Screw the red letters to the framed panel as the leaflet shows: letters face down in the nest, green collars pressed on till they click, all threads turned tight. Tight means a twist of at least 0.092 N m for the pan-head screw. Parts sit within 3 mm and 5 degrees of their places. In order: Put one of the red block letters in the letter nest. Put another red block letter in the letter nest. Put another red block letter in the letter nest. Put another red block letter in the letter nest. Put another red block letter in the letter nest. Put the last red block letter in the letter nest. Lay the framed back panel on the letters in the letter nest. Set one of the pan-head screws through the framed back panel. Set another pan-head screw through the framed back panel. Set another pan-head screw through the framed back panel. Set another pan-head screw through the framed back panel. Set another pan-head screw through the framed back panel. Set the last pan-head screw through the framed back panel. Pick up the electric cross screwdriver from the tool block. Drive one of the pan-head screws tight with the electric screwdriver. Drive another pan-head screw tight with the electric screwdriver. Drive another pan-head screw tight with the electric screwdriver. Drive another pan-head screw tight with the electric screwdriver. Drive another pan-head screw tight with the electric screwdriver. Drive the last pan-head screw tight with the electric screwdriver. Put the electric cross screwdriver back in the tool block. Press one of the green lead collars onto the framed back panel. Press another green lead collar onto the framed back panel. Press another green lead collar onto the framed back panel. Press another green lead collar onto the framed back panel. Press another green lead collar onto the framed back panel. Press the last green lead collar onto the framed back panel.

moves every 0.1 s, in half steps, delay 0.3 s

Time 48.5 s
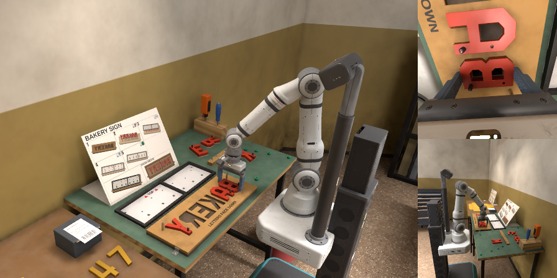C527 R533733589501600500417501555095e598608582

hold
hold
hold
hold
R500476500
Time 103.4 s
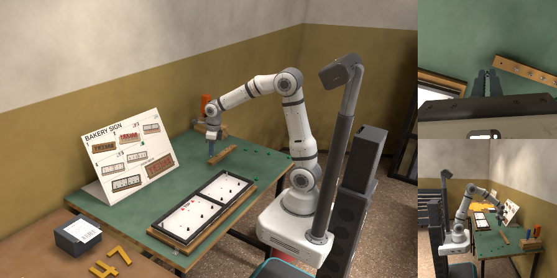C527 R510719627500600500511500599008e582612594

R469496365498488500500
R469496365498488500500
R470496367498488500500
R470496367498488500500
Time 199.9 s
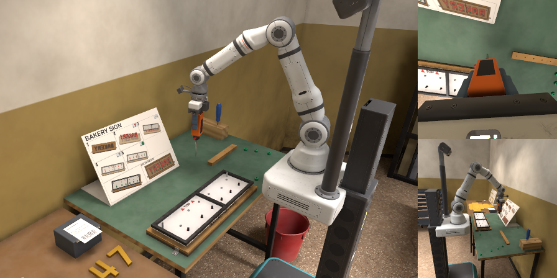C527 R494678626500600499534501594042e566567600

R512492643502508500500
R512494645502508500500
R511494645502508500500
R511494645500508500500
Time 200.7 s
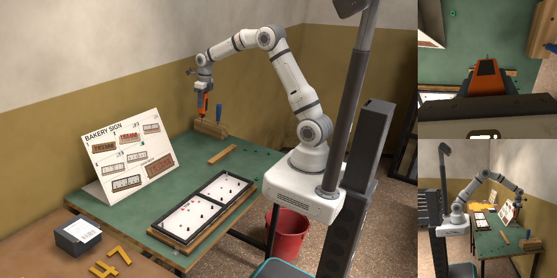C527 R499676687500600498546501589042e562581628

R511494639500508500500
R510494633500508500500
R512506614502508502500
R512522596502506500500
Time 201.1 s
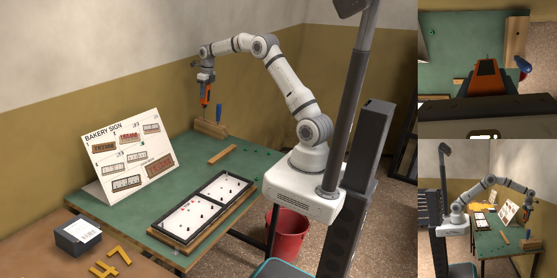C527 R501675715500600499551501586042e559597645

R506536562
R500542529
R497526507
R500506498
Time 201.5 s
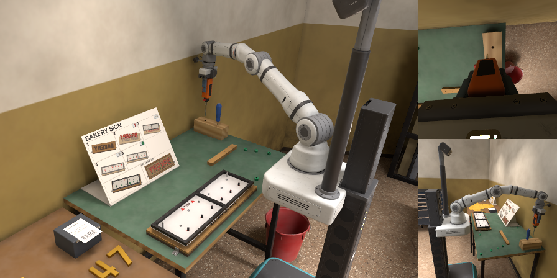C527 R503679735500600498555501584042e557622659

hold
hold
hold
hold
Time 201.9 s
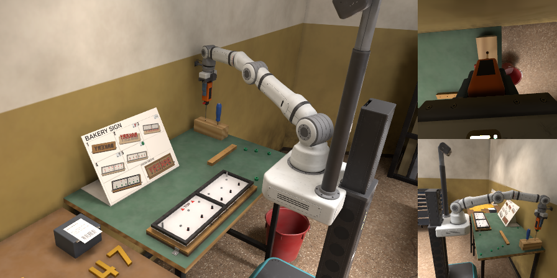C527 R503683735500600499555501584042e556624660

hold
R502496500
hold
hold
hold
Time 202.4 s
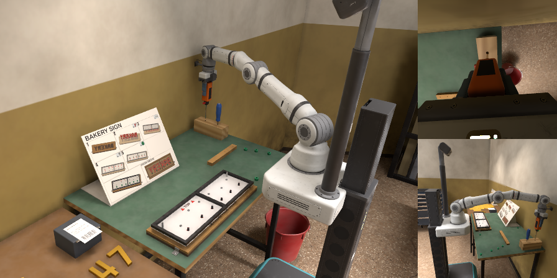C527 R503683735500600499555501584042e556624660

R500504500
R500514500
R500520500
R502522498
R502528498
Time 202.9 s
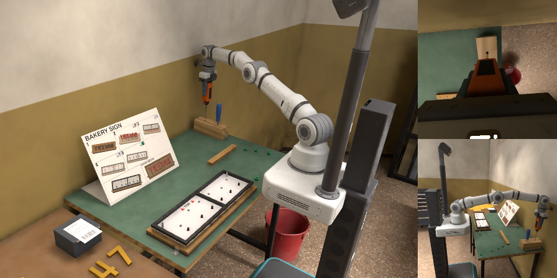C527 R503683736500600499555501584042e556624660

R502538500
R502548500500500500500
R502552500
R502546498
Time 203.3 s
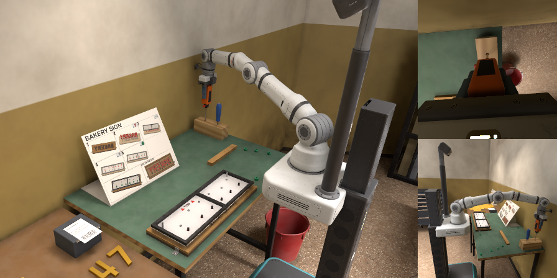C527 R503689735500600499555501584042e556625660

R500538498
R500520500
R500508500500500500518
R502498500
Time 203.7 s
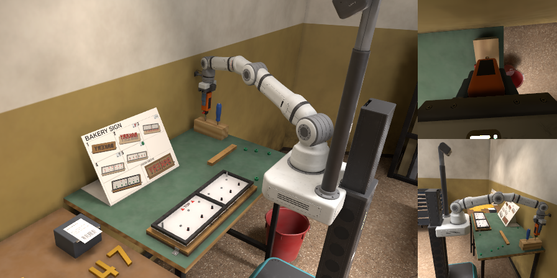C527 R503700736500600499555501584042e556627660

hold
hold
hold
hold
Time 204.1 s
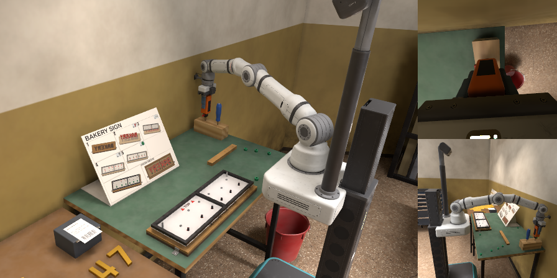C527 R503701736499600499555501584049e556627661

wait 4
R500500500
hold
hold
R500478498
R500452498
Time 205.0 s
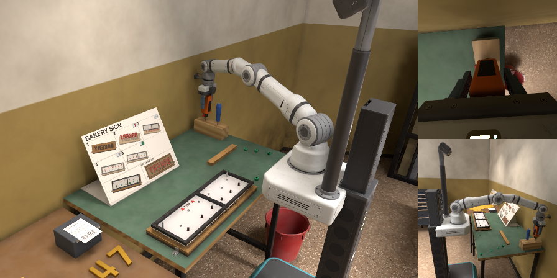C527 R503701736500600499555501584060e556628661

R500430500
R500426500
R502424500500502500500
R503422495500506500470
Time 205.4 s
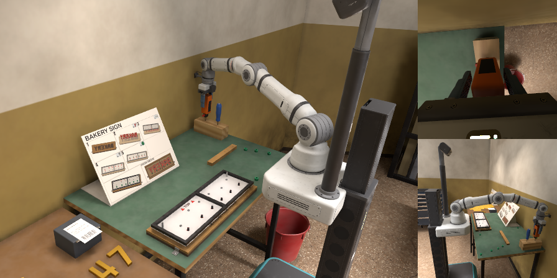C527 R503695735500600499555501584060e556625660

R511430483500516500500
R520444469500528500500
R527468455500534498500
R535488447500530498500
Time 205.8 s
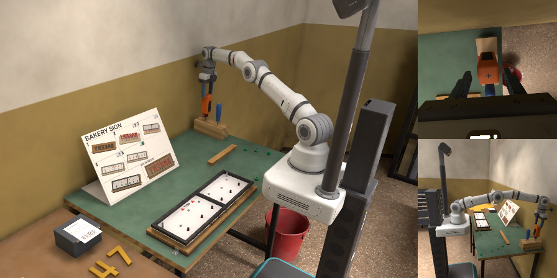C527 R503679734499600500559501581059e557619658

R543504447500500500500
R556506448500472500500
R576516438500468500500
R593528423500482500500
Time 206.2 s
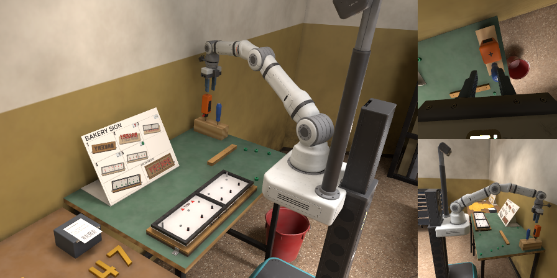C527 R509675726500600500572500569030e563600650

R605534411500492500500
R606536408498496498500
R607538410498496498500
R603538413498496498500
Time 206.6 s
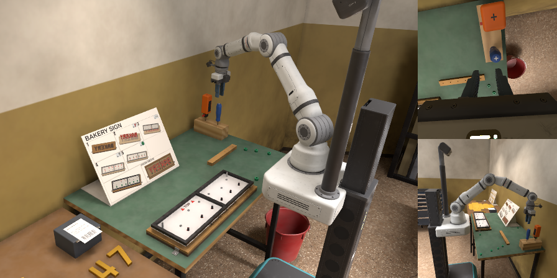C527 R525679713499600500559500580030e574582639

R598534418500496498500
R586528427500496498500
R563522445500496498500
R543516464
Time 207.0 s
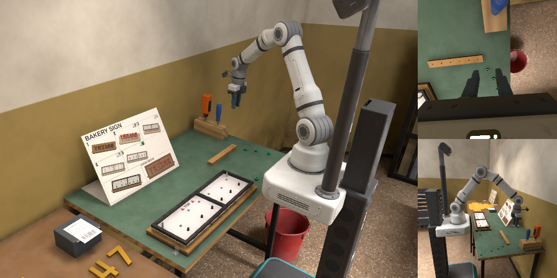C527 R548687694500600500557500582030e584571629

R522508481
hold
hold
hold
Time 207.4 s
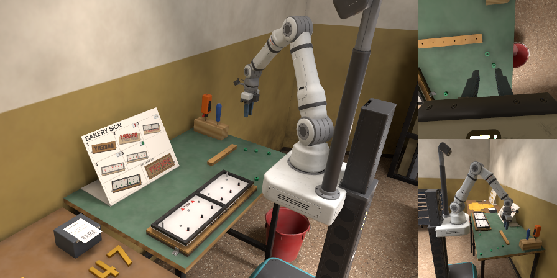C527 R558691685500600500555500583030e589567625

hold
hold
R500506500e500506502
R500518500e500518502
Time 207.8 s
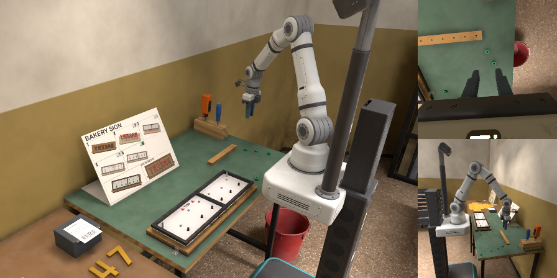C527 R558691685500600500555500583030e589567625

R500532500e500532500
R500544500e500542502
R500554500e499548504
R500554500e499548504
R500548500e500546502
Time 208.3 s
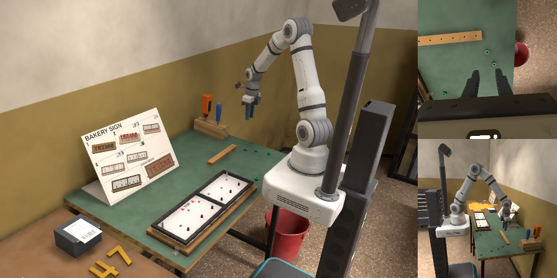C527 R558697685500600500555500583030e588573625

R500542500e502544500
R502542500e502544500
R500544500e500544500
R500544500e500544500
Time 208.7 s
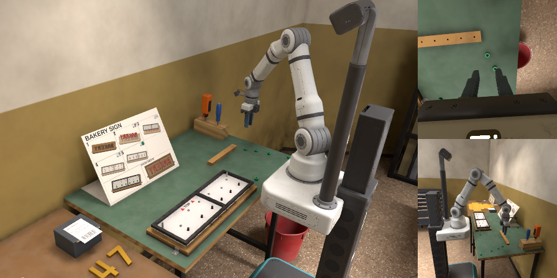C527 R558706685501600500555500583030e588582626

R500544500e500544500
R500544500e500544500
R500542500e502544500
R500544500e500544500
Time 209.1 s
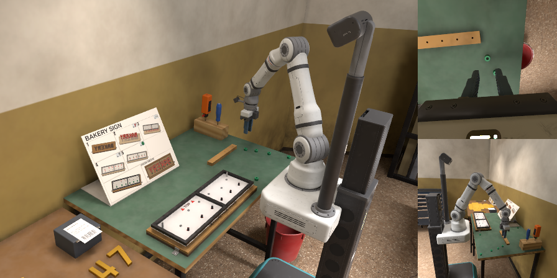C527 R558716685501600500555500583030e588591626

R500542500e502544500
R502544500e502544500
R500538500e503542497
R500530500e505538493
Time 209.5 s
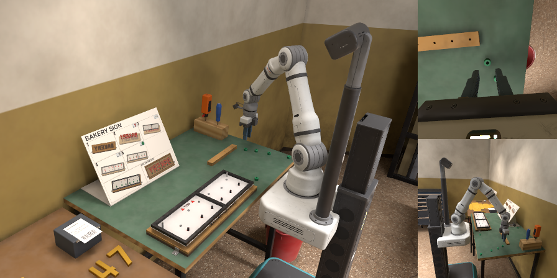C527 R558724685500600500555500583030e588600626

R500516500e503524493
hold
hold
hold
